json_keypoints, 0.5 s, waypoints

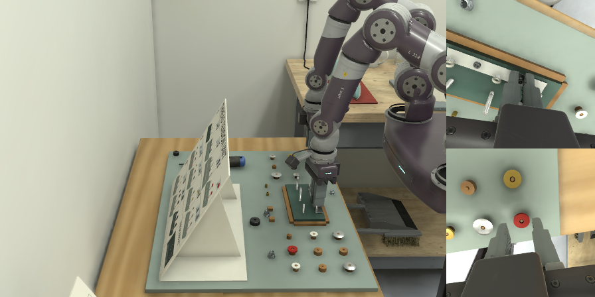R 318 -263 59, 0 0 -100, 0 -100 0, 32. L 347 35 45, 1 0 -100, -21 98 0, 8. Base. Camera 604 1219 781, -1 -90 -44, -100 1 0
{"right": {"points": [317.6, -263.0, 178.9, 317.6, -236.9, 59.0, 317.6, -288.5, 58.8]}, "left": {"points": [346.3, 34.5, 164.7, 344.4, 48.0, 44.7, 350.3, 21.0, 44.7]}, "base": [0.0, 0.0, 0.000]}

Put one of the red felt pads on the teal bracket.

{"right": {"points": [317.4, -263.2, 178.9, 317.4, -237.0, 59.0, 317.5, -288.6, 58.8]}, "left": {"points": [345.8, 34.2, 163.9, 352.9, 54.6, 44.0, 340.6, 13.8, 43.9]}, "base": [0.0, -0.1, 0.000]}
